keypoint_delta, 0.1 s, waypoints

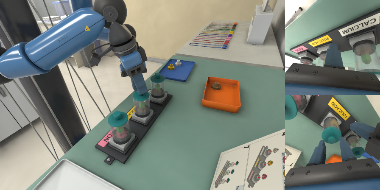R -25 255 413, 23 97 8, -33 0 94, 38. L -42 339 494, 13 89 -43, 96 0 29, 0. Base. Camera 403, -4 58 82, 100 7 0

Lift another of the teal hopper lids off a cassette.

R500511499498500500498500500 L499501500501500501501500501 B501500500
